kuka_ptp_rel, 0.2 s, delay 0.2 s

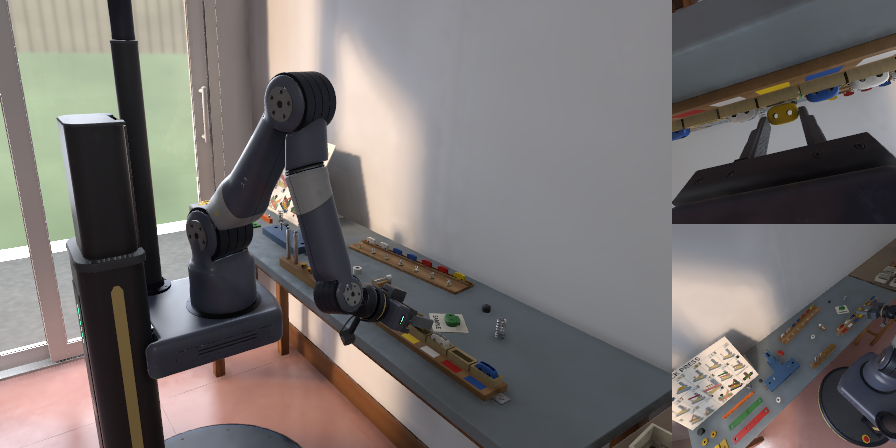R joints 72 45 115 96 58 23, 355 -310 56, 88 0 -47, 0 100 -1, 43. Torso joints 413. Base. Camera -295 -988 570, 52 79 -32, 84 -54 2

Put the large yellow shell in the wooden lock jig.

PTP_REL {A1 0.17, A2 0.95, A3 -0.22, A4 0.31, A5 0.57, A6 -0.67}
GRIP(39.8)
